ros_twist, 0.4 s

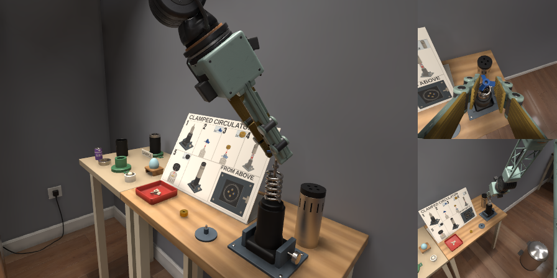R 746 -358 263, 55 -28 -79, -45 -89 0, 34. Camera 308 -610 395, 68 70 -23, 72 -69 3

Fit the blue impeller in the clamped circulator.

twist: {linear: {x: 0.004, y: -0.001, z: -0.011}, angular: {x: 0.00, y: 0.00, z: 0.00}}
gripper: {position: 0.025}
